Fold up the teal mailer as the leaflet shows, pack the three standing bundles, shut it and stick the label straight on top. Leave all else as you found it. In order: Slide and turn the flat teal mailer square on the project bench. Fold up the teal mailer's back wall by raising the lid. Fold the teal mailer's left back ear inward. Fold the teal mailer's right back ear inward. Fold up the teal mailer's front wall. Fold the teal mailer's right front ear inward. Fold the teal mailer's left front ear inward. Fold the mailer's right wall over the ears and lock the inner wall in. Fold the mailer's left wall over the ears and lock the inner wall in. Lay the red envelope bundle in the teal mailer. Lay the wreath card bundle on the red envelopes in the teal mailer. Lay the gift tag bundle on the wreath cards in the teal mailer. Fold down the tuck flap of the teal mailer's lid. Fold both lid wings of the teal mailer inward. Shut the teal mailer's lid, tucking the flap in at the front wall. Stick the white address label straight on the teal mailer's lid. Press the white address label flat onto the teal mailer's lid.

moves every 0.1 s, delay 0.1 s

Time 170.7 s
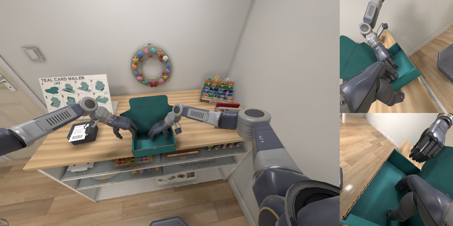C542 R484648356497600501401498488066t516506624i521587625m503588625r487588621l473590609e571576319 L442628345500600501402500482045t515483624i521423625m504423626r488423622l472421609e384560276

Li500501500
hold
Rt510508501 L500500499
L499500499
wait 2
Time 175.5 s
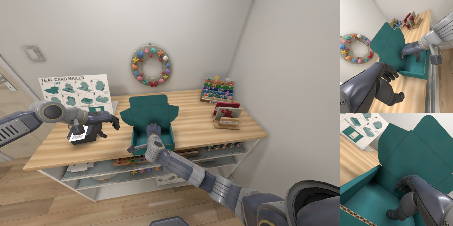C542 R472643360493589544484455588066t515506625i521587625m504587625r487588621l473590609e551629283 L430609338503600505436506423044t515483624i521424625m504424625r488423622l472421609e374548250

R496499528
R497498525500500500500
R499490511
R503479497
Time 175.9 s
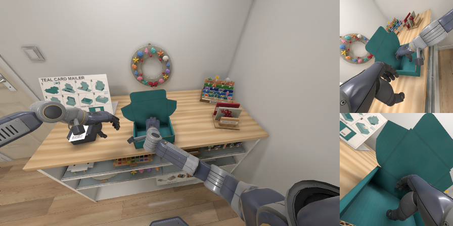C542 R470642371494590544486455588066t515506625i521587625m504587625r487588621l473590609e547624290 L430609338503600504436506423044t515483624i521424625m504424625r488423622l472421609e374548249

R510467487e505498503
R516459483e508498503
R522458481499500500500
R528461482496499499500
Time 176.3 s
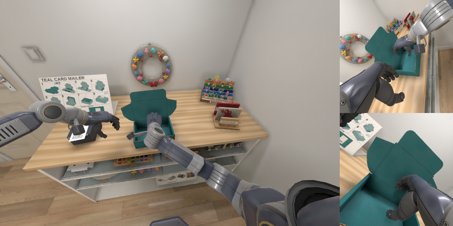C542 R474627366493589544486455588066t515506625i521587625m504587625r487588621l473590609e549624291 L430609338503600505436506423044t515483624i521424625m504424625r488423622l472421609e374548249

R536468482492496498500
R542475482490494497500
R546479482488493497500
R547480482487493497500e520493506
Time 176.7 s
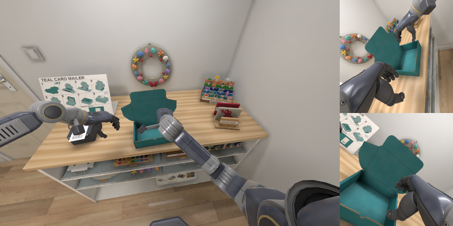C542 R490614358493594533479466592066t515506625i521587625m504587625r487588621l473590609e555624291 L430609338503600504436506423044t515483624i521424625m504424625r488423622l472421609e374548249

R547480482487493497500e521490510
R544482484488493497500
R527489489492495498500
hold
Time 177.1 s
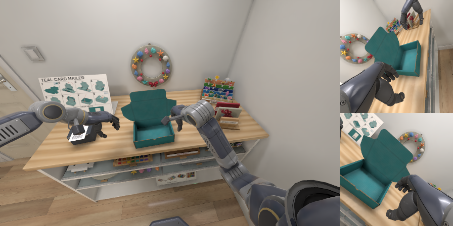C542 R509606350495599515468484593066t515506625i521587625m504587625r487588621l473590609e564620294 L430609338503600504436506423044t515483624i521424625m504424625r488423622l472421609e374548249

hold
hold
R501500499
hold
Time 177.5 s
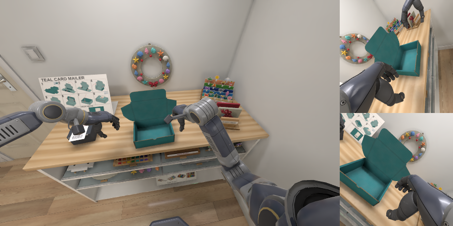C542 R510606350495599514468485594066t515506625i521587625m504587625r487588621l473590609e564620294 L430609338503600504436506423044t515483624i521424625m504424625r488423622l472421609e374548249

R503499499 L502499498
hold
L501499499
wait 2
Ri501501500
Rt500496500i501506500m500503500r500493499l500499500
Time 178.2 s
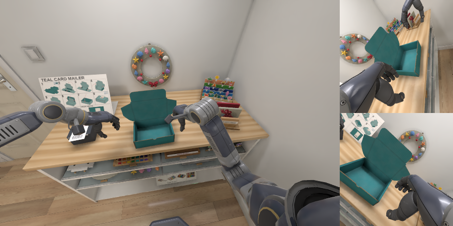C542 R510606350495599514468485594066t515506625i521587625m504587625r487588621l473590609e564620294 L430609338503600504436506423044t515483624i521424625m504424625r488423622l472421609e374548249

Rt500489500i502512500m500510500r501473490l502481502
Rt500484499i502513500m501515500r502455467l505458489
Rt500486498i502512499m502516500r502462453l507451463
Ri501507499r502481461l503470451
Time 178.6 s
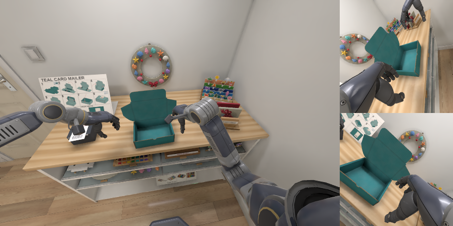C542 R510606350495599514468485594092t515493624i523601626m505599626r489549600l476557605e564620294 L430609338503600504436506423044t515483624i521424625m504424625r488423622l472421609e374548249

Rl500493465
Rl500501486
Rr500500495l501501496
Rl501500497
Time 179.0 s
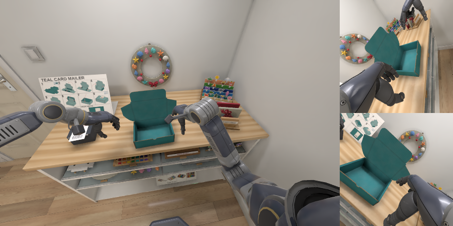C542 R510606350495599514468485594096t515488623i524606624m506606625r490540571l478538562e564620294 L430609338503600504436506423044t515483624i521424625m504424625r488423622l472421609e374548249

Rr500500498l500500498
Rr500500498l500500499
hold
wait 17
R519499512499503500500t500510502i500496501m500496500
